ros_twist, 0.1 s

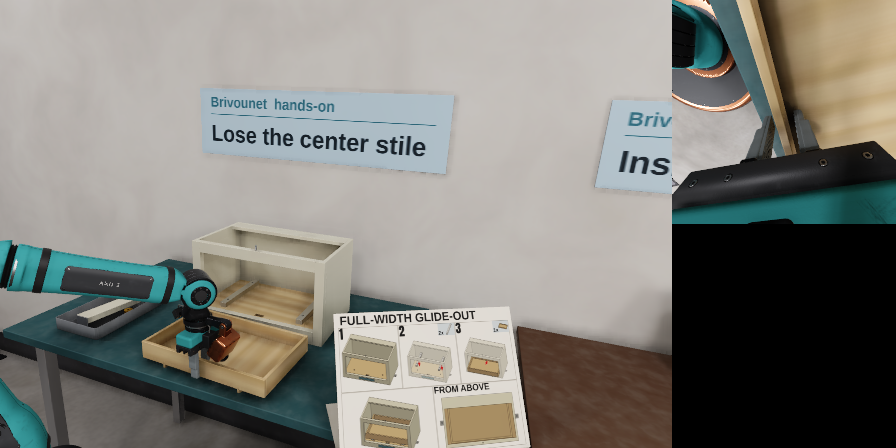R 277 -254 30, 0 0 -100, 97 -23 0, 28. Base. Camera -608 -729 687, 96 15 -26, 16 -99 4

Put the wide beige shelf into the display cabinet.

twist: {linear: {x: 0.000, y: 0.000, z: 0.000}, angular: {x: 0.00, y: 0.00, z: 0.00}}
gripper: {position: 0.000}
cmd_vel: {linear: {x: 0.000, y: 0.000}, angular: {z: 0.00}}
